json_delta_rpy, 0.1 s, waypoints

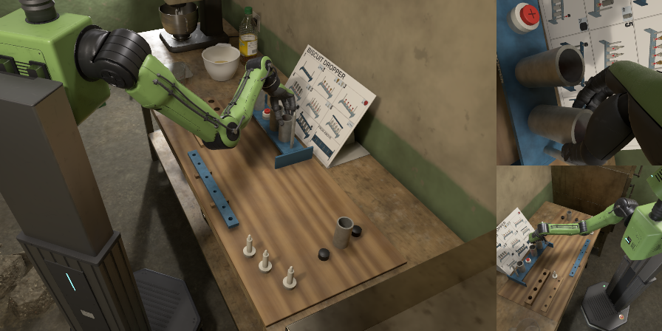R 517 -449 151, -35 -38 -85, 92 -29 -25, 41, tips 15 20 124, 24 77 125, 6 75 125, -10 41 62. Base. Camera -622 -697 969, 71 24 -66, 32 -95 0

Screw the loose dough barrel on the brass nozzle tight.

{"arm": {"position": {"x": 0.1, "y": 0.1, "z": 0.1}, "rotation": {"roll": 1.8, "pitch": -1.0, "yaw": -5.6}, "grip": 0.27, "thumb": {"thumb_x": 1.2, "thumb_y": 19.8, "thumb_z": -4.0}, "index": {"index_x": -1.0, "index_y": -10.9, "index_z": -0.9}, "middle": {"middle_x": 0.0, "middle_y": -8.8, "middle_z": -1.9}, "ring": {"ring_x": 0.0, "ring_y": 0.0, "ring_z": -1.2}}, "base": {"forward": 0.0, "left": 0.0, "turn_left": 0.1}}
